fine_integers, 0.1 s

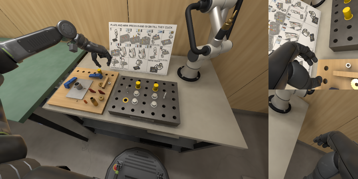R 348 -422 241, 0 0 -100, 99 -17 0, 96, tips 15 -12 123, 21 106 124, 4 106 125, -13 107 122, -28 104 102. L 568 303 130, 1 0 -100, -53 85 0, 34, tips 15 -22 124, 23 -71 125, 6 -71 125, -10 -40 65, -22 -39 59. Base. Head 12 44. Camera 152 17 495, 58 15 -80, 20 -98 -3
34797,-42156,24127,24045,20211,19,9600,1497,-1205,12306,2109,10565,12424,396,10633,12532,-1253,10669,12163,-2814,10436,10223,56816,30271,13003,-8662,30149,-28,3381,1520,-2229,12443,2337,-7106,12518,642,-7112,12516,-1002,-3968,6477,-2155,-3923,5949,0,0,0,2092,7674

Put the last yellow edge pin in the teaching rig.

34825,-42156,24134,24039,20206,12,9600,1492,-1200,12307,2112,10562,12425,393,10631,12533,-1256,10666,12164,-2816,10434,10224,58618,35655,11890,-7634,30484,-1,3356,1533,-2247,12445,2335,-7112,12516,640,-7083,12512,-1007,-3979,6484,-2106,-3938,5923,-1,-3,-1,2085,7672
